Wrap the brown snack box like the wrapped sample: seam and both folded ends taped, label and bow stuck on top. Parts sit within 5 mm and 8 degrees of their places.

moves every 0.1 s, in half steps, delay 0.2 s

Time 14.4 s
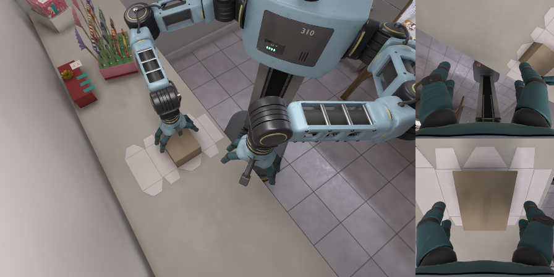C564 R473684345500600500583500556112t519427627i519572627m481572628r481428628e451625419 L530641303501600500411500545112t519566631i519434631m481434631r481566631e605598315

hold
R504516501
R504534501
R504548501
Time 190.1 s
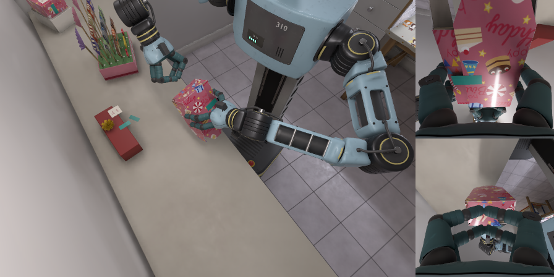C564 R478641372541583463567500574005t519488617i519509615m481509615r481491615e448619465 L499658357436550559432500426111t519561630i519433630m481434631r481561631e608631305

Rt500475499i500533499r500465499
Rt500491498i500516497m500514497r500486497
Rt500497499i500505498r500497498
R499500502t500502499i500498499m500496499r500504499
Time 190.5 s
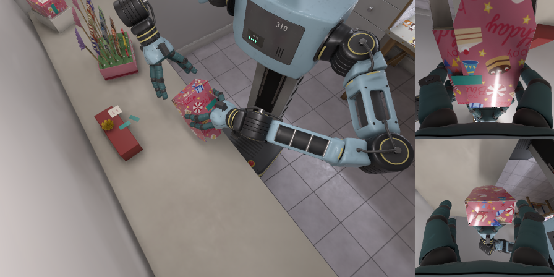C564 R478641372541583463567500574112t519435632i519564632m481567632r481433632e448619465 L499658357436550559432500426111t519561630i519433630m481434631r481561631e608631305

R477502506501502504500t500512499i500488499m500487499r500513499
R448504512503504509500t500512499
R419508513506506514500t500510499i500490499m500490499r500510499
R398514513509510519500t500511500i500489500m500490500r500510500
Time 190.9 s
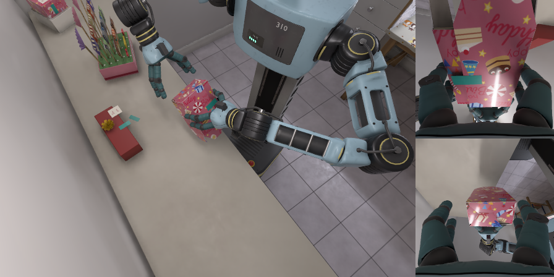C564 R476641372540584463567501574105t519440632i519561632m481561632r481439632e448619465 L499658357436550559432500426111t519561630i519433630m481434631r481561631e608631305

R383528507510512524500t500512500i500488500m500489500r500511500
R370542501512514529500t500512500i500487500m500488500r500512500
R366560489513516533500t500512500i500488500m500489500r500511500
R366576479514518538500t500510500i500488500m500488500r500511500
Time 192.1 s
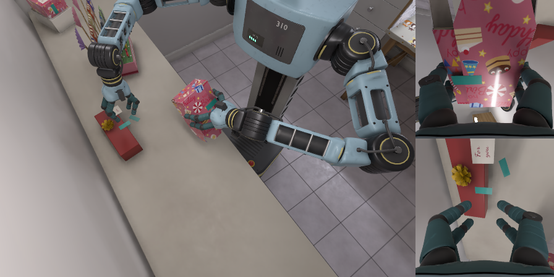C564 R425674363491597476578522559043t519470631i519529631m481530631r481471631e447623452 L499658357436550559433500426111t519561630i519433630m481434631r481561631e608630305

hold
Rm500501500
hold
hold
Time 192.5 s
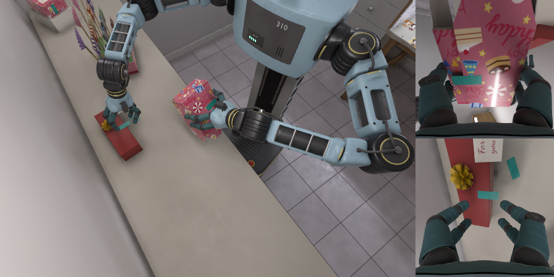C564 R424681360484596478578526558051t519466631i519534631m481533631r481467631e447626448 L499658357436550559432500426111t519561630i519433630m481434631r481561631e608630305

R502524501
R501548498502502501500
R501558498
R499550498t500501500i500499500m500499500r500501500
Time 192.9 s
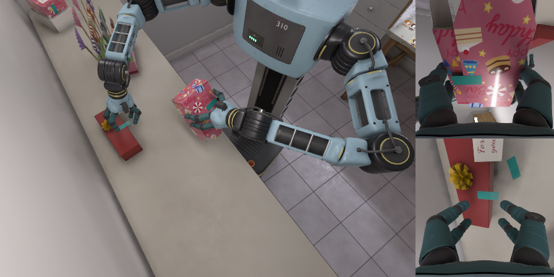C564 R424683360484596478578526558051t519466631i519534631m481534631r481466631e447627448 L499658357436550559432500426111t519561630i519433630m481434631r481561631e608630305

R499528498t500504499i500494499m500493499r500506499
R497512497t500504500i500496500m500496500r500504500
R497498497i500495500m500495500r500505500
R497492497t500503501
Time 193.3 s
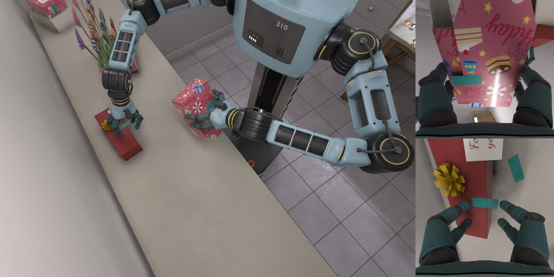C564 R424691359484596479578525557047t519468631i519532630m481531631r481469631e448630446 L499658357436550559432500426111t519561630i519433630m481434631r481561631e608630305

R497486497t500503500i500496500m500495500r500504500
R498484499t500504500m500497500
R500486500t500503499i500496499m500495499r500505499
R502488501t500504500i500496500m500497500r500504500
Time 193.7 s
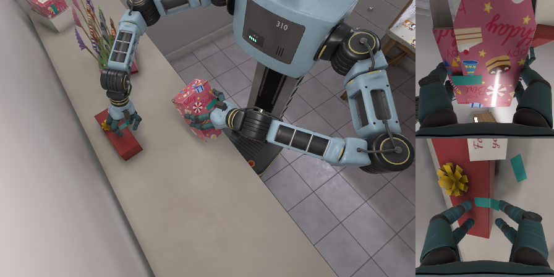C564 R423690359484596479578526557039t519472631i519528631m481527631r481473631e448630445 L499658357436550559432500426111t519561630i519433630m481434631r481561631e608630305

R504494501m500496500r500504500
R505496504t500504501i500497501r500503501
R505500504t500501500i500499500m500499500r500501500
R507500506t500504499i500494499m500493499r500506499
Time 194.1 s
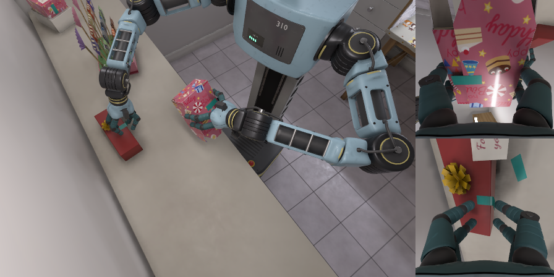C564 R423688358484596479578526557031t519476631i519524630m481523631r481477631e448629445 L499658357436550559432500426111t519561630i519433630m481434631r481561631e608630305

Rt500501500i500499500m500499500r500501500
R507500504t500505499i500495499m500495499r500506499
R507500504t500503501i500497501m500498501r500503501
R507500504t500504501m500497501
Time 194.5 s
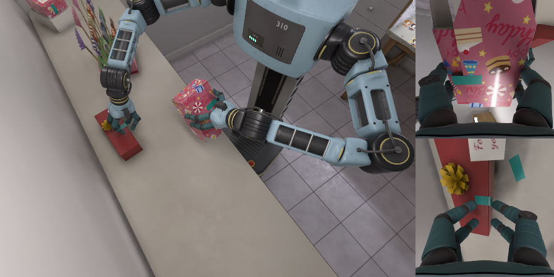C564 R423688359484596479578526557025t519479631i519521630m481519630r481480630e448629446 L499658357436550559432500426111t519561630i519433630m481434631r481561631e608630305

R507500506t500504501i500497501m500497501r500503501
R507500506t500505500i500496500m500496500r500504500
R507500504i500495500m500496500r500504500
R507500504t500503499i500496499m500496499r500504499
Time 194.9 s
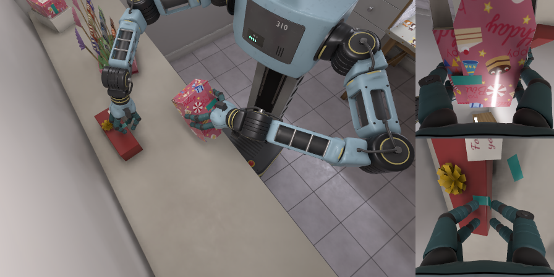C564 R424689360484596479578526557017t519484632i519517631m481516631r481484631e448629446 L499658357436550559432500426111t519561630i519433630m481434631r481561631e608630305

R507500504t500506498i500492497m500492497r500508497
R509500505t500501500i500499500m500499500r500501500
R508500507t500503499i500495499m500496499r500505499
R507500506t500500501i500499502m500500502r500500502
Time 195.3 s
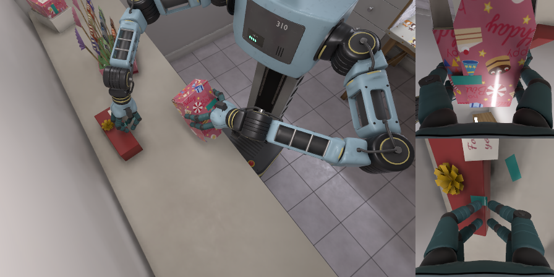C564 R425689360484596479578526557008t519488631i519513630m481512630r481488630e448629447 L499658357436550559432500426111t519561630i519433630m481434631r481561631e608630305

Rt500502500i500498500m500498500r500502500
Rt500500501i500500501m500500501r500499501
Rt500502499i500496499m500496499r500504499
Rt500504500i500497500m500497500r500504500
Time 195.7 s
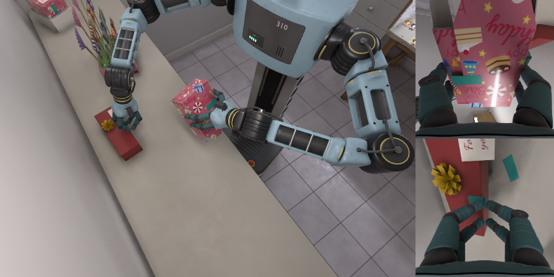C564 R426689361484596479578526557003t519490631i519510631m481509631r481491631e448629448 L499658357436550559432500426111t519561630i519433630m481434631r481561631e608630305

Ri500496500m500496500
Rt500503501i500497501m500497501r500503501
Rt500500499i500498499m500498499r500502499
Rt500503498i500493497m500494497r500507497
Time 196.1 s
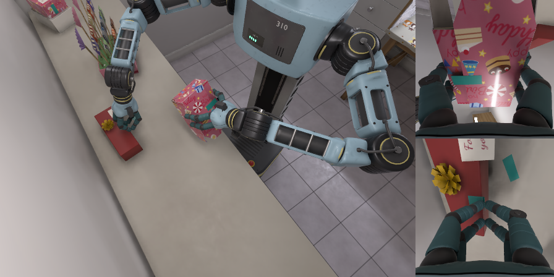C564 R426689361484596479578526557000t519493631i519507631m481507631r481493631e448629448 L499658357436550559432500426111t519561630i519433630m481434631r481561631e608630305

R502500501t500504497i500493496m500493496r500507496
Rt500506498i500493497m500492496r500508496
Rt500505498
Ri500493497
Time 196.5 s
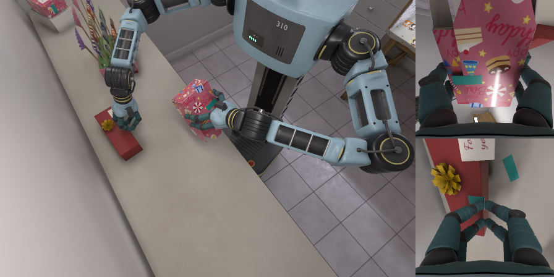C564 R426689361484596479578526557000t519493630i519506630m481506631r481494631e448629448 L499658357436550559432500426111t519561630i519433630m481434631r481561631e608630305

hold
hold
R501498498t500508497i500488494m500488494r500512494
R497496497t500511495i500482491m500482491r500518491
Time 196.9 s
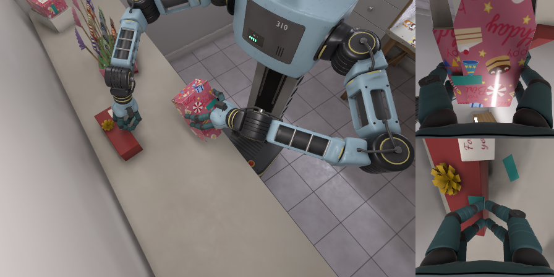C564 R426689361484596479578526557000t519494630i519506630m481506630r481494631e448629448 L499658357436550559432500426111t519561630i519433630m481434631r481561631e608630305

R492492493i500482490m500482490r500518490
R490488493
R492480493
R493468494 Lt499474504
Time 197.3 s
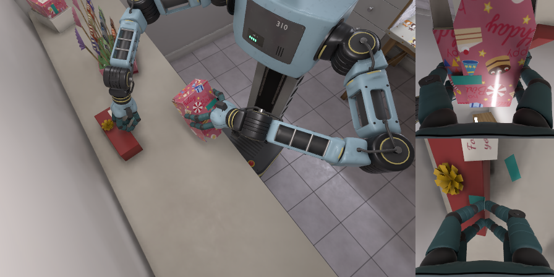C564 R425689360484596479578526557000t519494630i519506630m481506630r481495630e448629447 L499658357436550559432500426111t519561630i519433630m481434631r481561631e608630305

R500444500
R507424504
R510434507
hold
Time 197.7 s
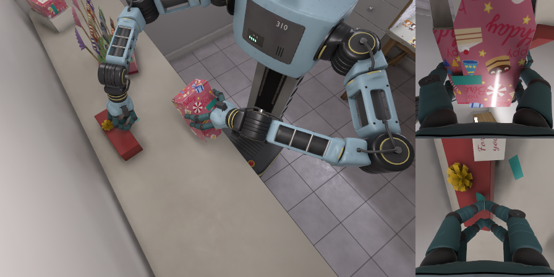C564 R423683359484596479578526557000t519494630i519506630m481506630r481495630e448628446 L499658357436550559432500426111t519561631i519433630m481434631r481561631e608630305

hold
hold
hold
hold
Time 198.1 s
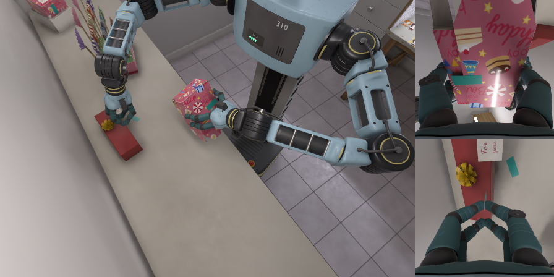C564 R424676360484596478578526557000t519494630i519506630m481506630r481495630e447625447 L499658357436550559432500426111t519561631i519433630m481434631r481561631e608630305

R509470505499480498500
R518442510495462494500
R533418514492444491500
R551408519490436491500
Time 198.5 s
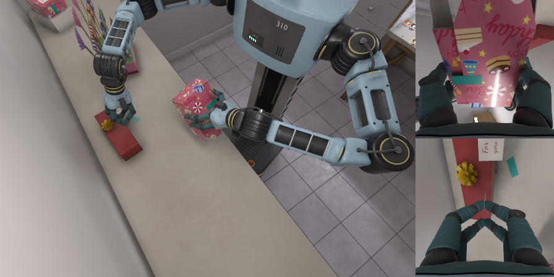C564 R425674360486596478575525561000t519494630i519506630m481506630r481495630e447625447 L499658357436550559432500426111t519561631i519433630m481434631r481561631e608630305

R565404526486426490500
R581400530482420490500
R594396534476412491500
R608396538469406493500
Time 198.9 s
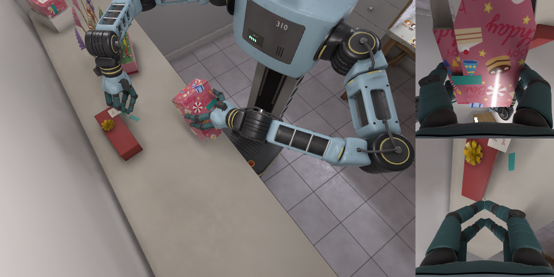C564 R433660363500595469550527582000t519494630i519506630m481506630r481495630e447621453 L499658357436550559432500426111t519561631i519433630m481434631r481561631e608630305

R617398541464404494500
R623404541459406496500e507486552
R625414537455410497500
R624426533452416498500
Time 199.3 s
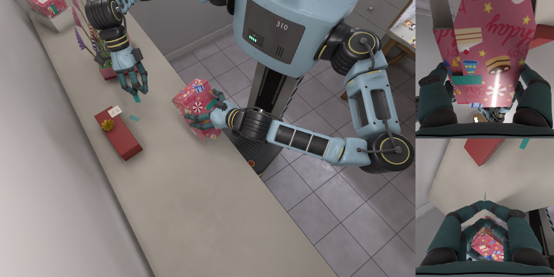C564 R451643368522589459505541591000t519494630i519506630m481506630r481495630e447619462 L499658357436550559432500426111t519561631i519433630m481434631r481561631e608630305

R619442527454426499500
R613460521454434501500
R602488509456444499500
R586510499460452501500
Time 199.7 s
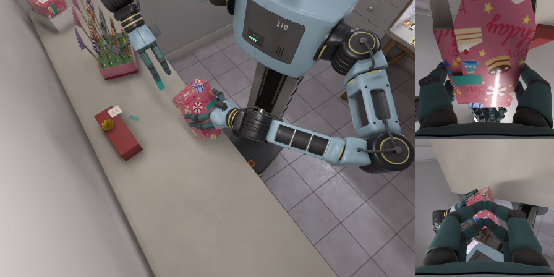C564 R470631373542577452467562571000t519494630i519506630m481506630r481495630e449618469 L499658357436550559432500426111t519561631i519433630m481434631r481561631e608630305

R560516495473468500500
R532510497484482499500
R515504500
hold
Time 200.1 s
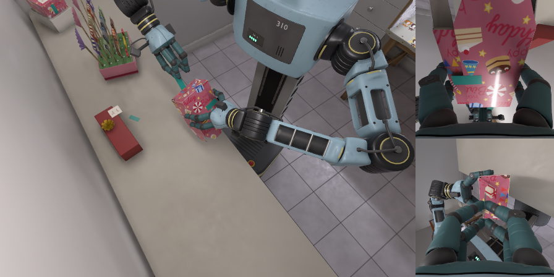C564 R483632373553568450451573547000t519494630i519506630m481506630r481495630e450620473 L499658357436550559432500426111t519561631i519433630m481434631r481561631e608630305

hold
hold
R507508498502498501500t500509496i500485492m500485492r500515492
R510516495503498503500t500508496i500486493m500487493r500514493
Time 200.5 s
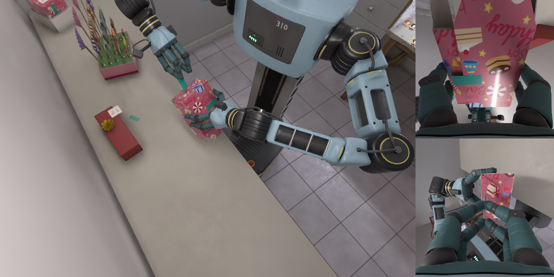C564 R484632373555567449451575545000t519494630i519506630m481506630r481495630e450620473 L499658357436550559432500426111t519561631i519433630m481434631r481561631e608630305

R513520491t500507497i500488494m500488494r500512494
R513520491503498503500t500506498m500489495r500511495
R507518498505500506500i500489495
R501518502510500509500i500490495m500490495r500510495
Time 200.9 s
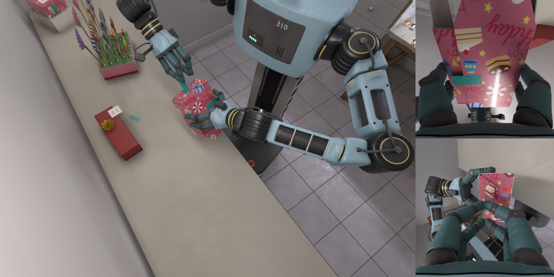C564 R485634372555568451450574545000t519494630i519506630m481506630r481495630e450621472 L499658357436550559432500426111t519561631i519433630m481434631r481561631e608630305

R498516506514500517500t500505497
R498514506518500522500
R499510502526498526500m500491496r500509496
R502506501527498527500t500505498i500491496
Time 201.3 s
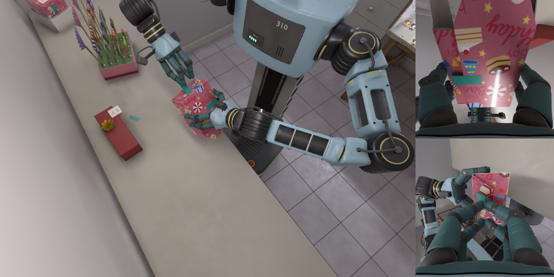C564 R485638372551573455445568549000t519494631i519506630m481506630r481495631e449621470 L499658357436550559432500426111t519561631i519433630m481434631r481561631e608630305

R502502499521498521500
hold
R501500502505500506500 Lt500474504i499536506m499537506r499470503
Li499536506m499537506r499470503
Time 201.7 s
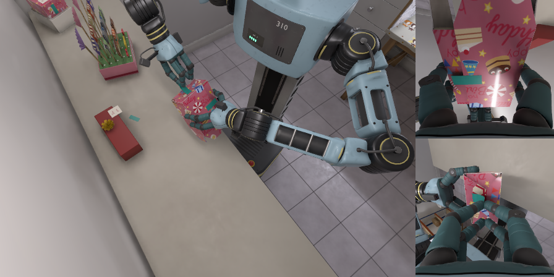C564 R485639372541585466437553557000t519493630i519506630m481506631r481495631e447620461 L499658357436550559433500426111t519561631i519433630m481434631r481561631e608630305

R501498502 Li499536506m499537506r499471503
Li499536506m499538505r499470503
Rt500505498i500492496m500492496r500508496 Li499537506m499538505r499470503
R504500501508498507500t500504499i500493497m500493497r500507497 Li499537506m499538505r499470503
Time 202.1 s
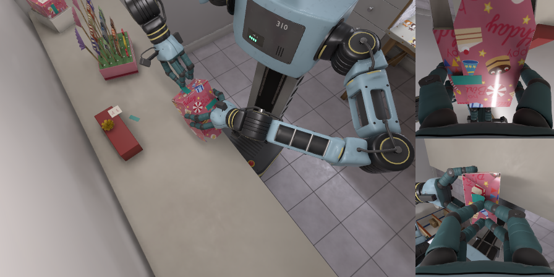C564 R485639372539586467436551557000t519493630i519506630m481506631r481495631e447619460 L499658357436550559432500426111t519561631i519433630m481434631r481561631e608630305

R504502499519496514500t500503499i500494497m500494497r500506497 Li499536506m499537505r499471503
R505502497529494521500i500495498m500494498 Li499536506m499537505r499470503
R506504495532492524500m500495498r500505498 Li499536506m499537505r499470503
R507506496527492521500 Li499537506m499537505r499470503
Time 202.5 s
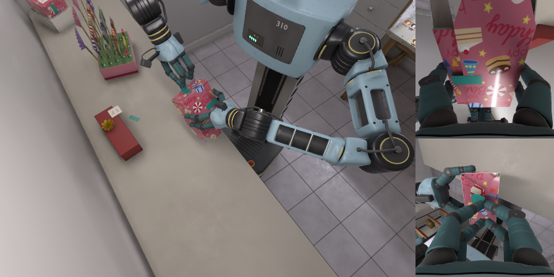C564 R485640372536589473433545559000t519493631i519506630m481506631r481494631e447619457 L499658357436550559432500426111t519561631i519433630m481434631r481561631e608630305

R507510498i500495498 Li499537506m499537505r499471503
R506510500t500502499 Li499537506m499537505r499470503
Rm500495498r500505498 Li499537506m499537505r499470503
Li499537506m499537505r499470503
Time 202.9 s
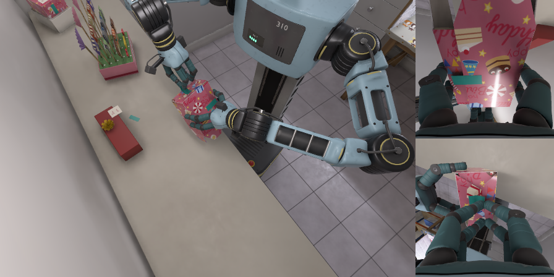C564 R485641372528595487427530562000t519493631i519506631m481507631r481494631e447616447 L499658357436550559432500426111t519561631i519433630m481434631r481561631e608630305

Li499537506m499537505r499470503
Li499537506m499537505r499470503
Ri500496498 Li499537506m499538505r499470503
Li499537506m499538505r499470503
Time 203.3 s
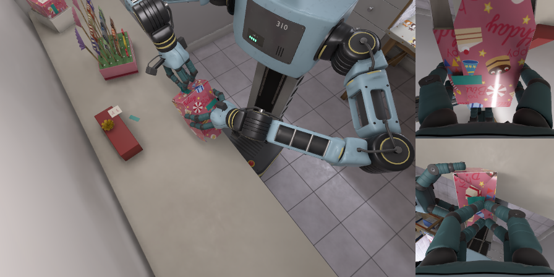C564 R485642372527595487427529562000t519493631i519506631m481507631r481494631e447616446 L499658357436550559433500426111t519561631i519433630m481434631r481561631e608630305

Li499537506m499538505r499470503
R504504499 Li499537506m499537505r499470503
R510518495 Li499537506m499537505r499470503
R513528491 Li499537506m499537505r499470503
Li499537506m499537505r499470503
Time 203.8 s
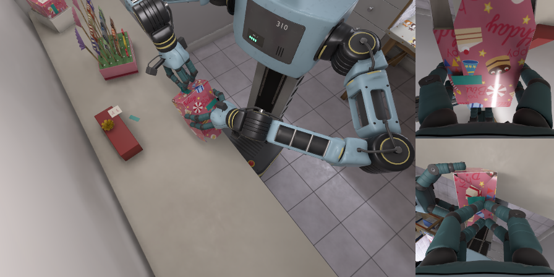C564 R486642372527595487427529562000t519493631i519506630m481507631r481494631e447617446 L499658357436550559433500426111t519561631i519433630m481434631r481561631e608630305

R507514498 Li499537506m499537505r499470503
Li499537506m499537505r499471503
Li499537506m499537505r499471503
Li499537506m499537505r499471503
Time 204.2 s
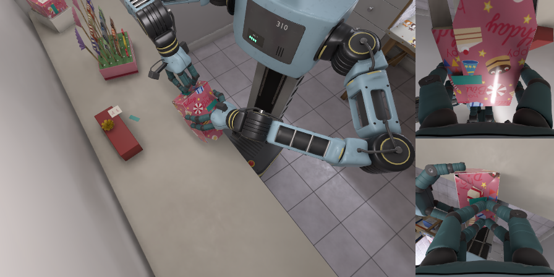C564 R487645370527595487427529562000t519496629i519509631m481507631r481494631e447618445 L499658357437551558433501426111t520561631i519433630m481434631r481561631e608630305

Rt500499501m500496498r500504498 Li499537506m499537505r499471503
Ri500497499m500498499r500502499 Li499537506m499537505r499471503
Rt500499500i500501500m500501500r500499500 Li499537506m499537505r499471503
Rt500497500i500503500m500503500r500497500
hold
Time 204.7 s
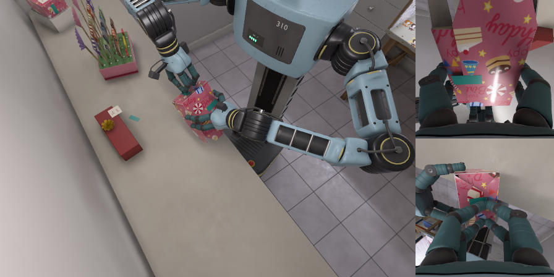C564 R487645371527595486427529562000t519496629i519509631m481507631r481494631e447618446 L499658357437551558433501426111t520561631i519433630m481434631r481561631e608630305

Rt500496501
R504504501
R501504502t500495502i500501500
R498506506t500493502i500503500m500502500r500497500
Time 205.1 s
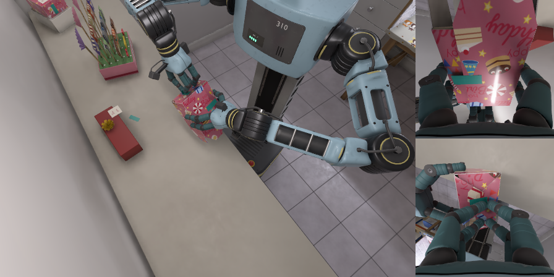C564 R487645370527595486427529562000t519496628i519511631m481509631r481492631e447618446 L499658357437551558433501426111t520561631i519433630m481434631r481561631e608630305

Rt500487503i500507500m500506500r500493500
R499506504t500485504
Rt500483505i500506500
Rt500482506r500495501
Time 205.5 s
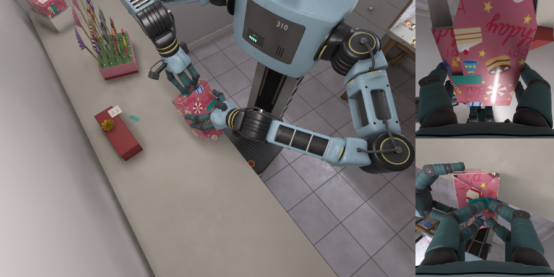C564 R486645371527595486427530562004t519494627i519514631m481511631r481490631e447618446 L499658357437551558433501426111t520561631i519433630m481434631r481561631e608630305

R501506504t500482506i500501500r500498501
R498508506t500480505m500503500r500497500
R498508508t500479504
Rt500479504r500498500
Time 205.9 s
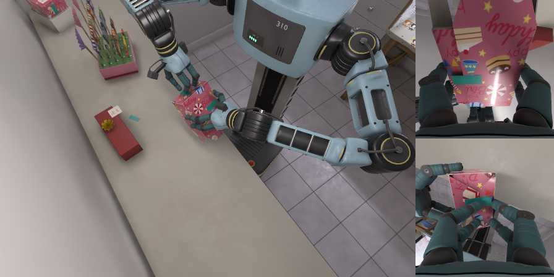C564 R485645371527595486427529562014t519488629i519519631m481515631r481484631e447618447 L499658356437551558433501426111t520561631i519433630m481434631r481561631e608630305

R503508503
R503508503t500482503
R500500506
R495490509t500483503
